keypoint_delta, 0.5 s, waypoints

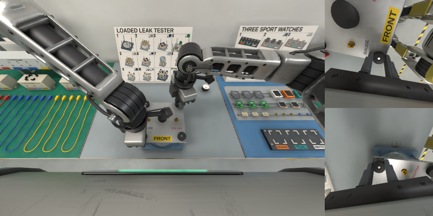R 72 381 261, 0 100 0, 33 0 -95, 29. L -70 381 120, 0 100 0, 2 0 -100, 28. Base. Head 0 58. Camera 523, 0 85 53, 100 0 0

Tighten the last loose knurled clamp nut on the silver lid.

R499500500499500512503500489 L500500500500500488500500512 B500500500 E500500
